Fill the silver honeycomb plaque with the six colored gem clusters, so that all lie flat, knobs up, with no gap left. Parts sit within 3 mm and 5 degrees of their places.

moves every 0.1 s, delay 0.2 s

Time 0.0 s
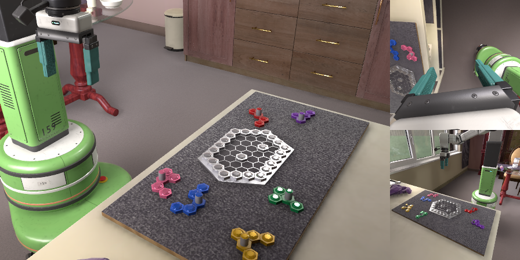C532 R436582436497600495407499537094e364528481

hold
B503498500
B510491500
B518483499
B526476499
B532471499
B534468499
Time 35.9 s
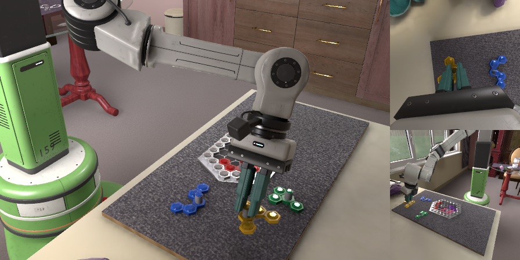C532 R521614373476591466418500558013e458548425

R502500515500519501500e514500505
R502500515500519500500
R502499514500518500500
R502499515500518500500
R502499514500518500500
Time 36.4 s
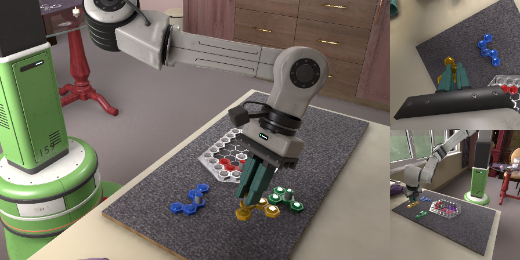C532 R522614380465591476443500582013e465549428

R502500514500518500500
R502500515500519500500
R503499515500519500500
R502499514500518500500
R502500515500518500500
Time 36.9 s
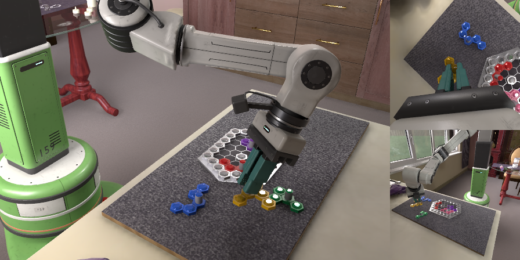C532 R523614388459591490475500597013e471551431

R502500515500519501500
R503500515501519500500
R503499515501518500500e503501502
R502499514500518500500
R503499514500518500500
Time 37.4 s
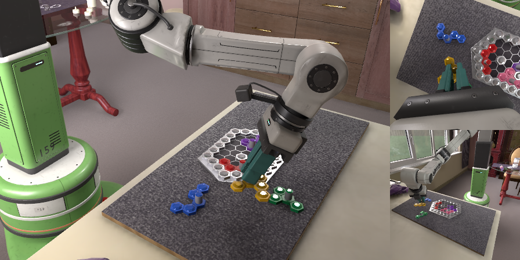C532 R525614397458591506514499599013e474552434

R503500515500519500500
R502500515500519500500e497502501
R503499515500518500500e494500498
R503499514500518500500e494501498
R503500514501518500500e493503500
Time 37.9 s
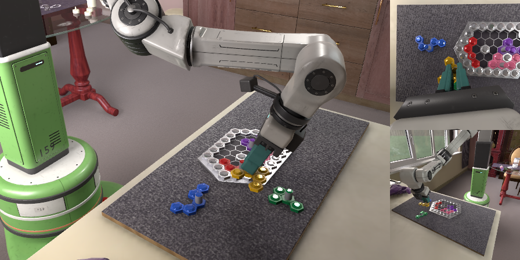C532 R526614404462591519544500590013e473554435

R503499514501519500500e492504501
R503499514500519500500e491506501
R503500515500518500500e489505499
R503500515500518500500e486502496
R503499514500519500500e485500494
